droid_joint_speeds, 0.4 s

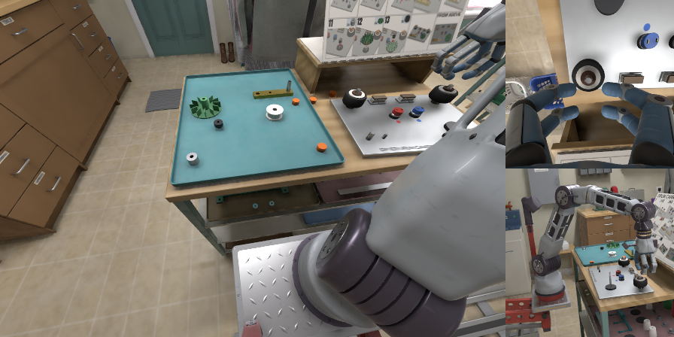R joints 49 27 79 0 74 -135, 713 -448 80, 0 0 -100, 7 100 0, 33, tips 18 -25 131, 18 24 130, -18 25 130, -18 -24 130. Torso joints 156. Base. Camera 318 179 317, 57 -9 -81, -16 -99 0

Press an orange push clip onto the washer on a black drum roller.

[-0.01, 0.01, -0.02, -0.01, 0.03, 0.01, 0.73, 0.000, -0.003, 0.002, 0.000, 0.002, 0.003, 0.000, 0.004, 0.003, 0.000, -0.002, 0.003, 0.000, 0.000, 0.000, 0.000]
